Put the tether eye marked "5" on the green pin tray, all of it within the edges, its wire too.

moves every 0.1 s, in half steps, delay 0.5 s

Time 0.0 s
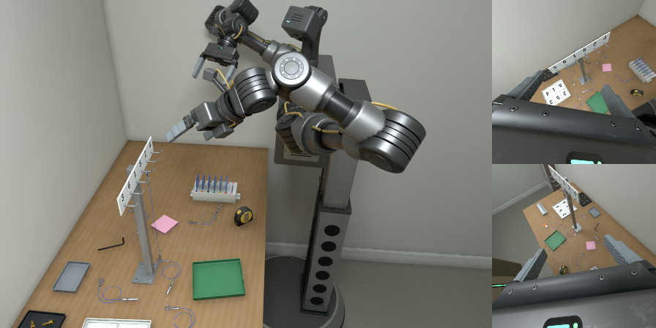C536 R470630555462563432412497547110e475606654 L467619441431568526562536570110e572598409

hold
E490500
E466500
E433500
E402499
E381499
E375499
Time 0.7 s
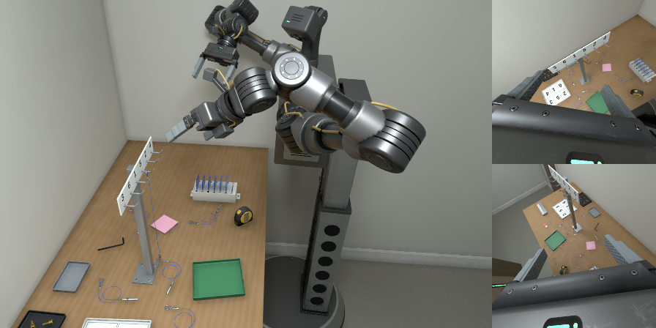C536 R470630555462563432412497547110e475606654 L467619441431568526562536570110e572598409

E386499
E412499
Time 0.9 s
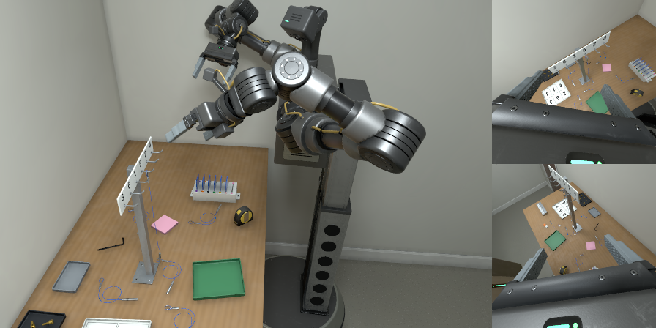C536 R470630555462563432412497547110e475606654 L467619441431568526562536570110e572598409

E447500
hold
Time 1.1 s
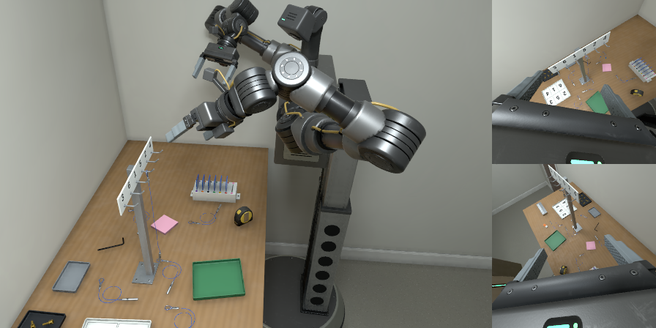C536 R470630555462563433412497547110e475606654 L467619441431568526562536570110e572598409

hold
hold
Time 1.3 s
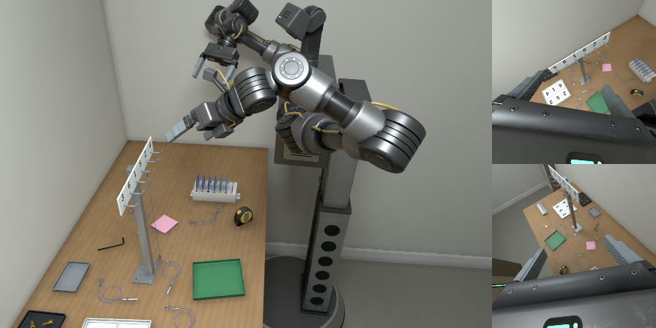C536 R470630555462563432412497547110e475606654 L467619441431568526562536570110e572598409

hold
hold
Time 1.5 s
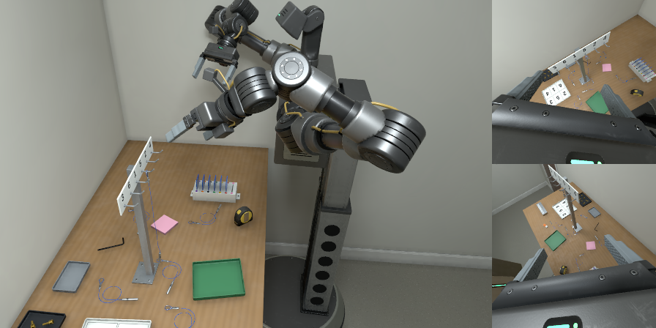C536 R470630555462563432412497547110e475606654 L467619441431568526562536570110e572598409

hold
B500500501
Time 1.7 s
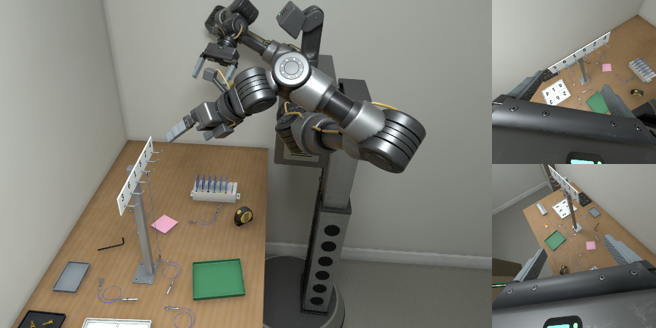C536 R470630555462563432412497547110e475606654 L467619441431568526562536570110e572598409

B500500507
B500500519
L502500498 B500500532
B500500543
B500500554
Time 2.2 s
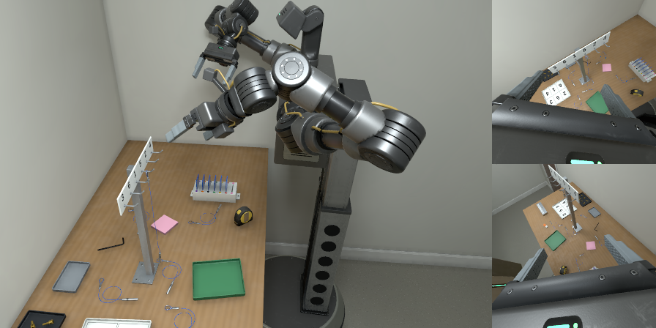C536 R470630555462563432412497547110e475606654 L467619441431568526562536570110e572598409

R502500496 L502500496 B500500563
B500500569
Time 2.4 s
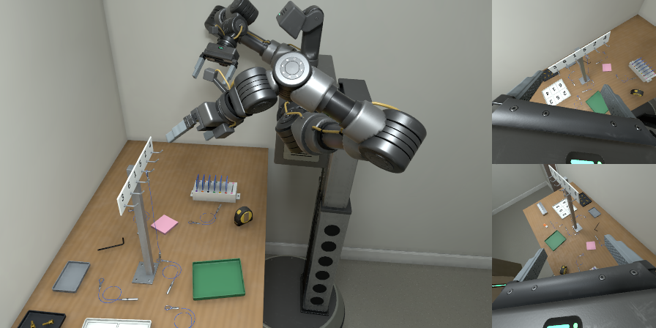C536 R470630554463563432411497545110e472606652 L468619440431568525561536571110e576598409

B500500572
B500500575
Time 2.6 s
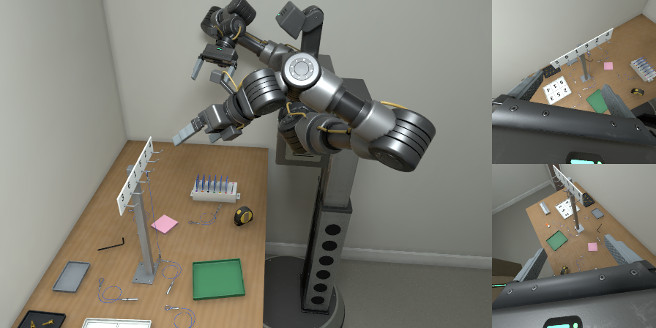C536 R470630549467563430409497541110e466606646 L475619435429568521557536574110e585598410

B500500575
B500500573
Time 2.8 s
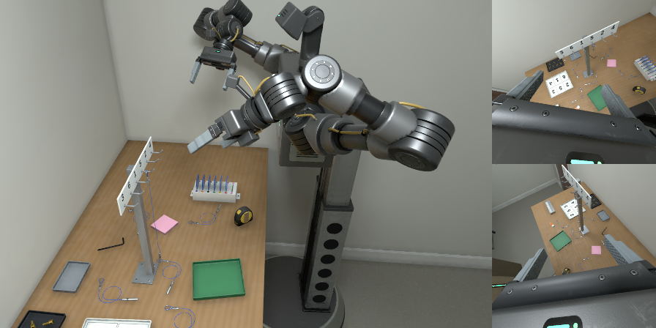C536 R471630540473563427405497532110e458606636 L485619427428568515550536579110e598598412

B500500570
B500500563
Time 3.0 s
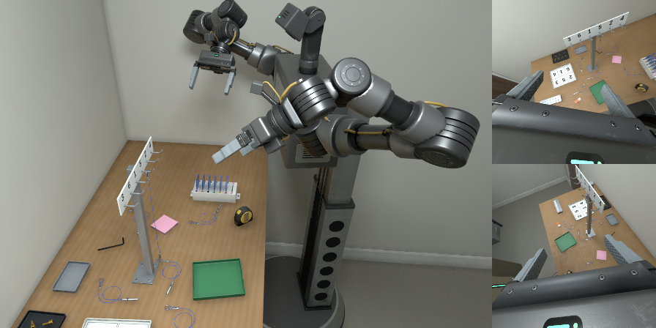C536 R472630532479563425403497525110e453606629 L496619421427568509544536583110e606599414

B500500555
B500500545
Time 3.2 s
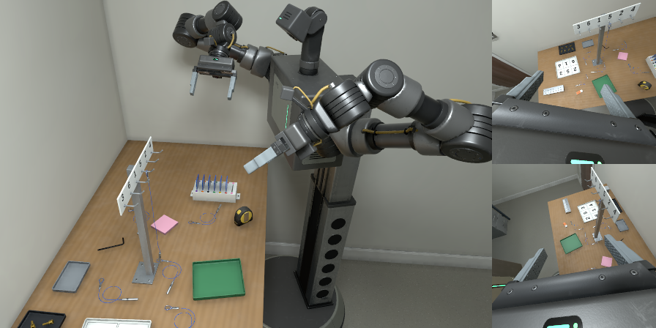C536 R475630522488563424401497513110e445606616 L511619414426568501534536587110e621599420

B500500534
L498498503 B500500522
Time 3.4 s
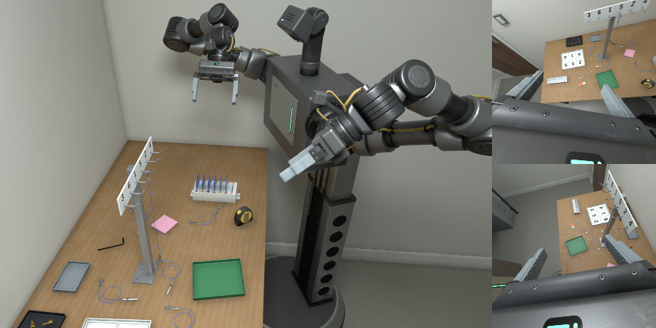C536 R478630512497563423400497502110e438606602 L527619408427568493524536590110e635599427

R497500503 L496500502 B500500509
L496500502
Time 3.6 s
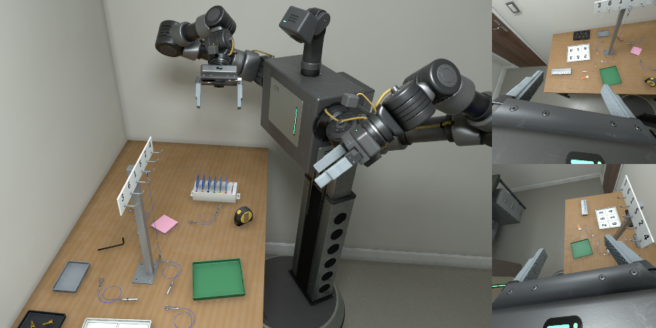C536 R484630502506563423401497490110e432606584 L544619405428567484513536592110e652599438

L496500502
hold
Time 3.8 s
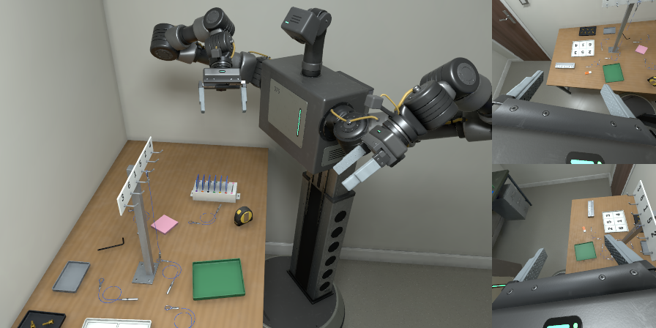C536 R487630496511563423401497484110e431606576 L554619404429567479507536593110e658599443

hold
hold
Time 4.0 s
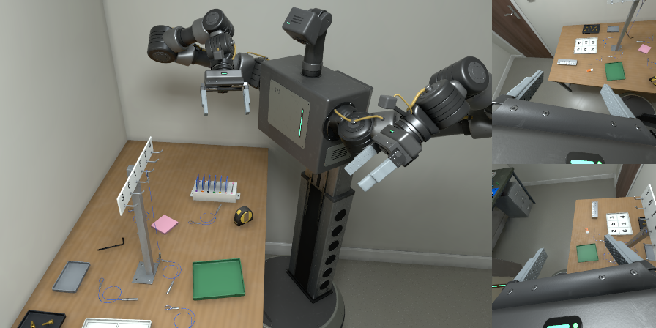C536 R489630494513563424402497481110e430606574 L558619404430567477504536593110e660598444

R495504496500506500460
R485510493500512500460e505486504
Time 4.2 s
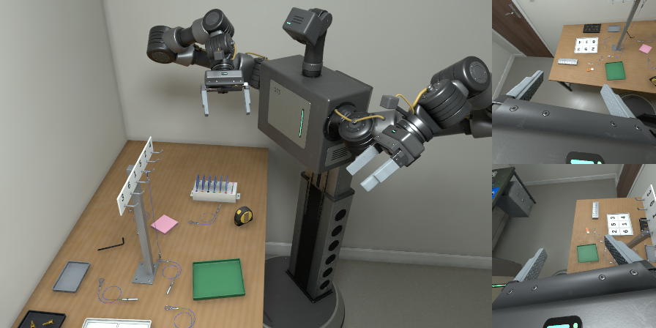C536 R488630495513563424402497481110e430606574 L557619404430567477504536593110e659598444

R476516488500520500460e508472509
R469520484501528498460e513462506
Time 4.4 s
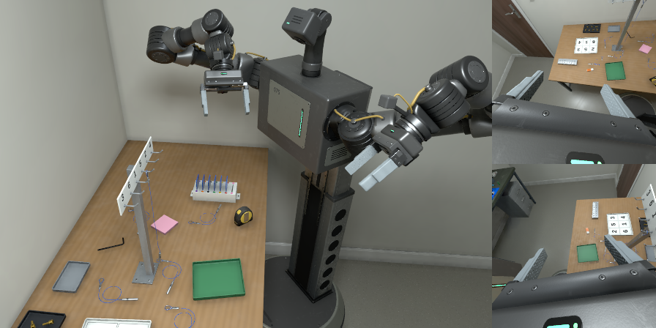C536 R488630495513563424402497481110e430606574 L557619404430568477504536593110e659598444

R465524483501532498460e518460497
R462526480500536500469e522458490
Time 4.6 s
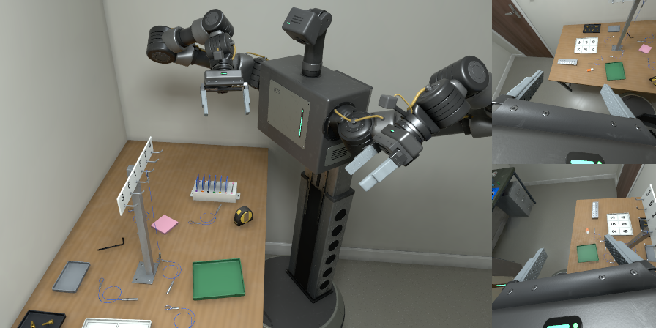C536 R488630495512563424402497482110e430606574 L557619404430568477504536593110e659598444

R460528479500536500500e528456482
R460528479500536500500e532454478
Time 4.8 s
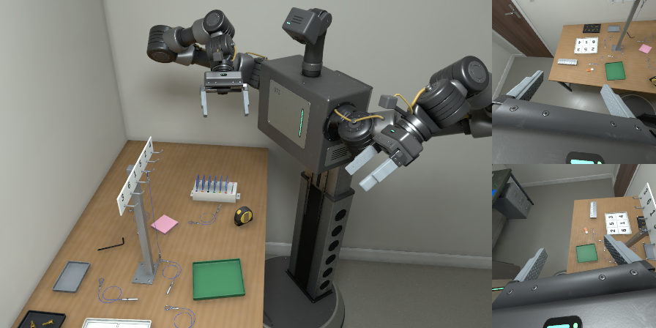C536 R486632493508563423401497487094e431603575 L557619404430568477504536593110e659598444

R460528482500536500500e535454472
R459528483501538498500e539454467
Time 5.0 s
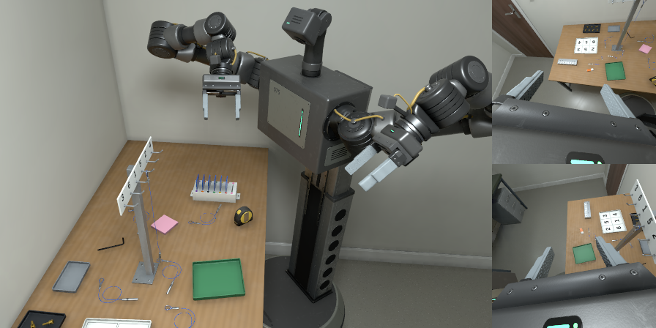C536 R483634492500564423400498498066e433599575 L557619404430568477504536593110e659598444

R462526483501536498500e541458464
R462528483500536500500e547460461
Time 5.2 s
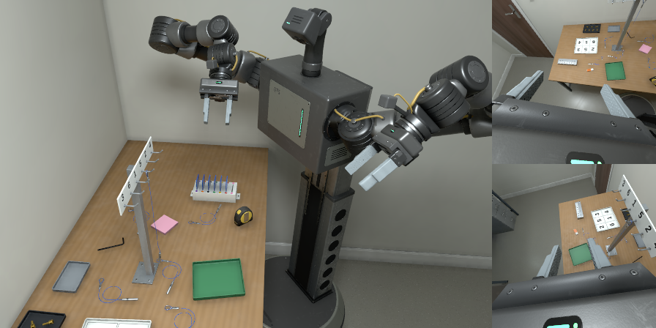C536 R478637489490564424401498512042e436595573 L557619404430568477504536593110e659598444

R462528483500536500500e548464457
R462528483501536498500e550468454
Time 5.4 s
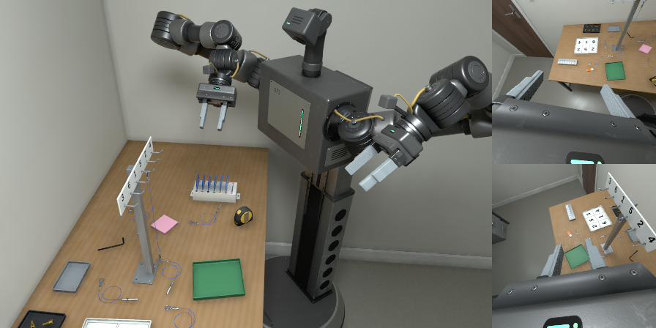C536 R474640487480564426403498525042e439590570 L557619404430568477504536593110e659598444

R462528483501536498500e552472452
R463528484500536500500e553476451
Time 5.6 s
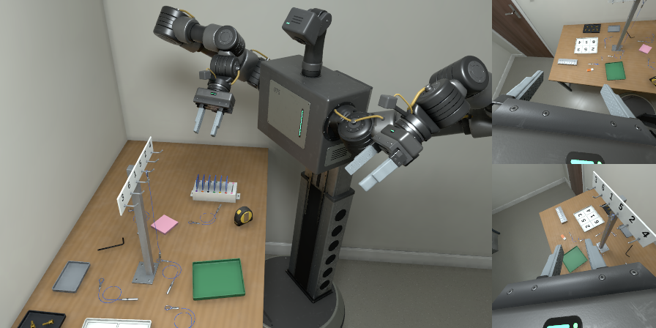C536 R470643485471565429407499538042e444586567 L557619404430568477504536593110e659598444

R465526486500536500500e554482449
R464528487501536498500e553488451
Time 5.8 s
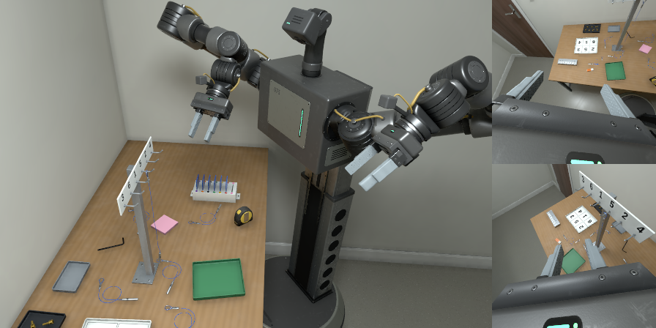C536 R467646484464564433412499547042e446584564 L557619404430568477504536593110e659598444

R462528486501536498500e551494449
R463528484501536498500e553500448
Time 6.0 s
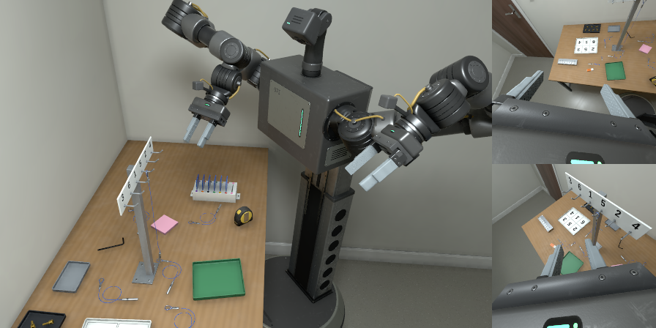C536 R461650481454565440421500561042e454579557 L557619404430568477504536593110e659598444

R465528486501536498500e551506447
R465528486500536500500e547512448
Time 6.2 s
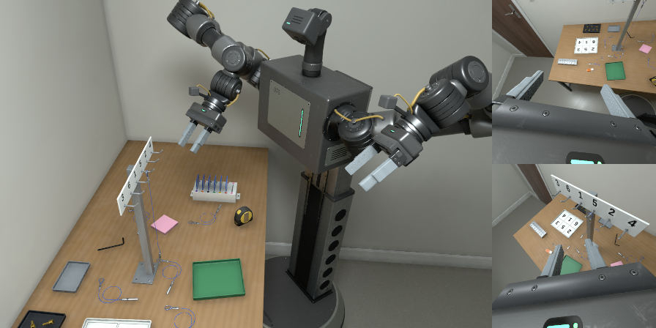C536 R458653479446565447429500571042e460577552 L557619404430568477504536593110e659598444

R466524487500534500500e535522451
R471522488500530500500
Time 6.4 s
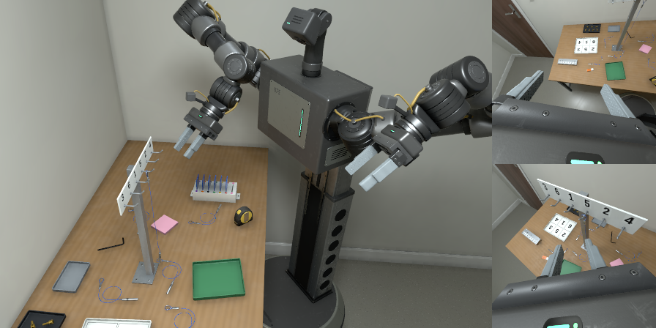C536 R454656478440566455440500580042e465576546 L557619404430568477504536593110e659598444

R478518492500522500500
R485512495500514500500e499524480
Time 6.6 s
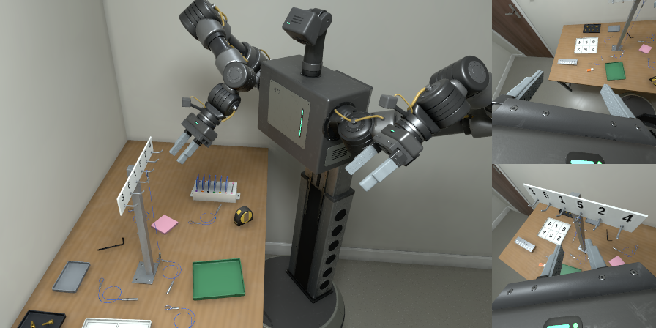C536 R449659476435566463451500587042e471577541 L557619404430568477504536593110e659598444

Re494514492
R500502500
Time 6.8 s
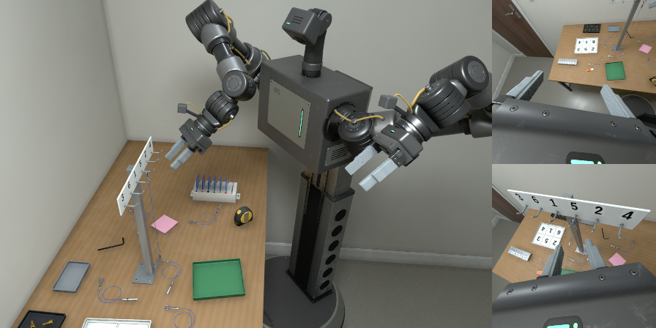C536 R447661475432566470460500592042e473578538 L557619404430568477504536593110e659598444

R502500501500500500500
hold
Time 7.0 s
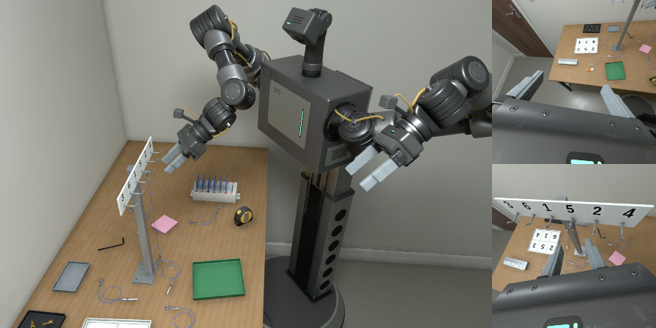C536 R443664473428567480473500596042e476583532 L557619404430568477504536593110e659598444

R498500499500500500482
R491506498
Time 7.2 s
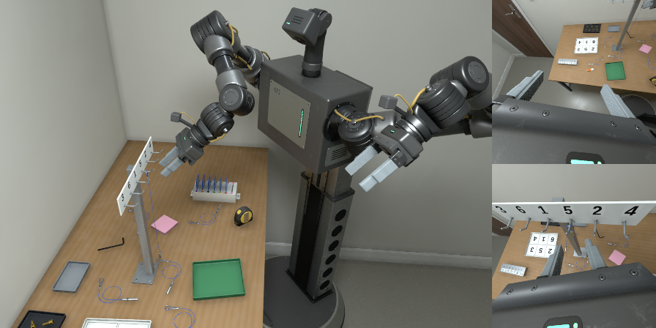C536 R442665472428567483477500597042e475584531 L557619404430568477504536593110e659598444

R483514496
R472522492
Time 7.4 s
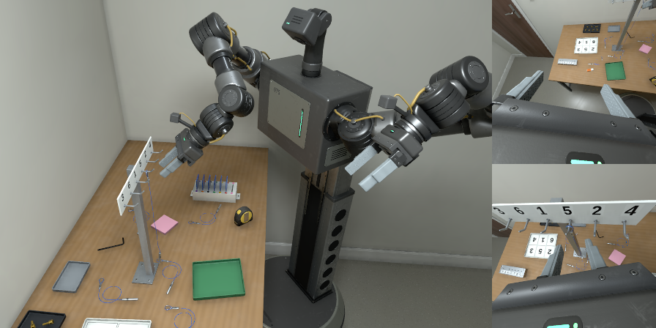C536 R442665472427567483477500597042e475585530 L557619404430568477504536593110e659598444

R464528490
R462532489
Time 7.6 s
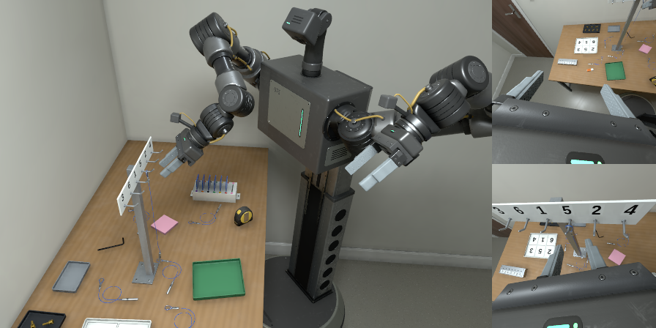C536 R442665473428567483477500597042e475585530 L557619404430568477504536593110e659598444

R465530491
R474524493498500499500
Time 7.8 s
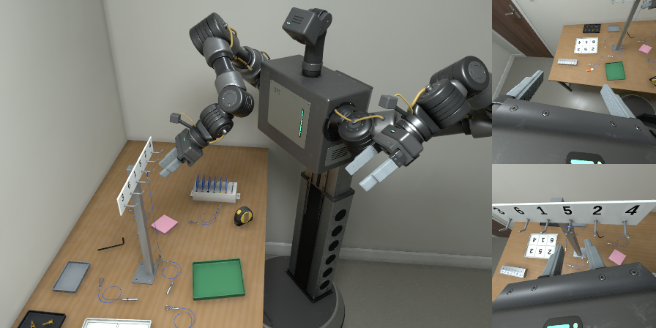C536 R441666472427567483477500597025e474586530 L557619404430568477504536593110e659598444

R483514498
R492508501
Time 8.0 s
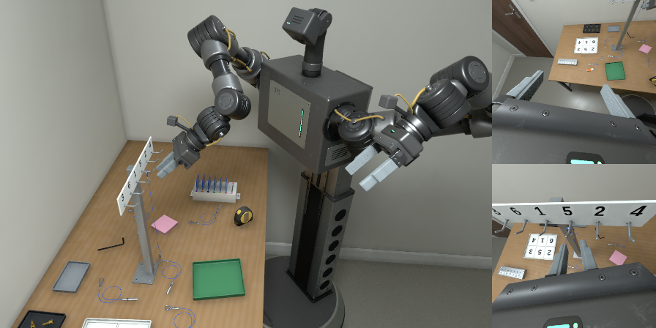C536 R437669471427567483477500597024e472589529 L557619404430568477504536593110e659598444

hold
hold
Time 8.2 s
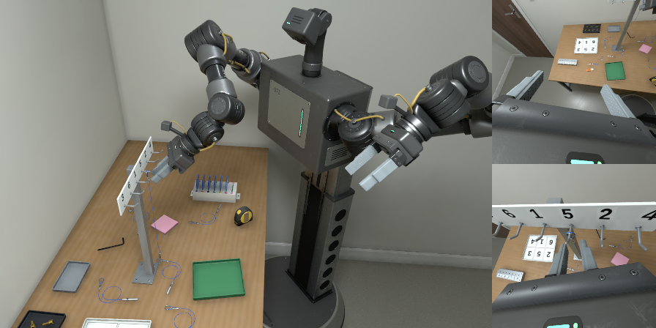C536 R434671470427567483477500597024e471590529 L557619404430568477504536593110e659598444

hold
R500498500500500500476
